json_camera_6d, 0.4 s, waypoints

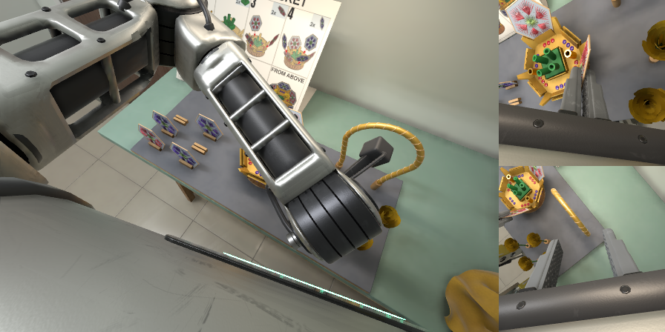R 332 -67 256, -28 3 96, 85 -45 26, 50. L 98 19 400, 13 -12 98, 43 90 5, 4. Base. Head 19 60. Camera 503, 0 -50 -87
{"right": {"position": [0.332, -0.067, 0.256], "rotation": [-0.441, -0.892, -0.100, 0.854, -0.452, 0.259], "gripper": 0.050}, "left": {"position": [0.098, 0.019, 0.400], "rotation": [0.893, -0.417, -0.168, 0.431, 0.901, 0.052], "gripper": 0.004}, "base": [0.000, 0.000, 0.000], "head": [0.329, 1.051]}

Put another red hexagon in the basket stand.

{"right": {"position": [0.331, -0.068, 0.255], "rotation": [-0.441, -0.892, -0.101, 0.854, -0.451, 0.259], "gripper": 0.050}, "left": {"position": [0.098, 0.025, 0.414], "rotation": [0.885, -0.437, -0.161, 0.452, 0.890, 0.067], "gripper": 0.000}, "base": [0.000, 0.000, 0.000], "head": [0.330, 1.049]}
